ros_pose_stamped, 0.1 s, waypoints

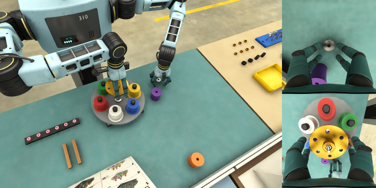R 340 82 175, 0 -1 -100, -100 7 0, 112, tips 19 -64 131, 19 64 132, -19 63 132, -19 -63 132. L 314 341 21, 0 0 -100, 34 94 0, 37, tips 19 27 131, 19 -27 131, -19 -27 131, -19 27 131. Base. Camera 751 -51 783, -45 29 -84, 44 89 7
right_pose: {position: {x: 0.3400, y: 0.0823, z: 0.1750}, orientation: {x: 0.684, y: -0.730, z: 0.001, w: 0.003}}
right_gripper: {position: 0.1116}
right_thumb: {thumb_x: 0.0187, thumb_y: -0.0641, thumb_z: 0.1313}
right_index: {index_x: 0.0186, index_y: 0.0637, index_z: 0.1317}
right_middle: {middle_x: -0.0186, middle_y: 0.0632, middle_z: 0.1320}
right_ring: {ring_x: -0.0186, ring_y: -0.0625, ring_z: 0.1320}
left_pose: {position: {x: 0.3142, y: 0.3407, z: 0.0209}, orientation: {x: -0.173, y: -0.985, z: 0.000, w: 0.000}}
left_gripper: {position: 0.0369}
left_thumb: {thumb_x: 0.0188, thumb_y: 0.0265, thumb_z: 0.1310}
left_index: {index_x: 0.0186, index_y: -0.0266, index_z: 0.1315}
left_middle: {middle_x: -0.0186, middle_y: -0.0271, middle_z: 0.1312}
left_ring: {ring_x: -0.0186, ring_y: 0.0267, ring_z: 0.1314}
base: {forward: 0.0000, left: 0.0000, turn_left: 0.000}

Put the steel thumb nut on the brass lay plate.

right_pose: {position: {x: 0.3399, y: 0.0825, z: 0.1866}, orientation: {x: 0.680, y: -0.733, z: -0.001, w: -0.001}}
right_gripper: {position: 0.1117}
right_thumb: {thumb_x: 0.0187, thumb_y: -0.0646, thumb_z: 0.1313}
right_index: {index_x: 0.0186, index_y: 0.0640, index_z: 0.1313}
right_middle: {middle_x: -0.0186, middle_y: 0.0646, middle_z: 0.1321}
right_ring: {ring_x: -0.0186, ring_y: -0.0643, ring_z: 0.1315}
left_pose: {position: {x: 0.3142, y: 0.3403, z: 0.0177}, orientation: {x: -0.173, y: -0.985, z: -0.002, w: -0.001}}
left_gripper: {position: 0.0102}
left_thumb: {thumb_x: 0.0188, thumb_y: 0.0155, thumb_z: 0.1310}
left_index: {index_x: 0.0186, index_y: -0.0157, index_z: 0.1314}
left_middle: {middle_x: -0.0186, middle_y: -0.0151, middle_z: 0.1312}
left_ring: {ring_x: -0.0186, ring_y: 0.0147, ring_z: 0.1314}
base: {forward: 0.0005, left: -0.0006, turn_left: 0.000}
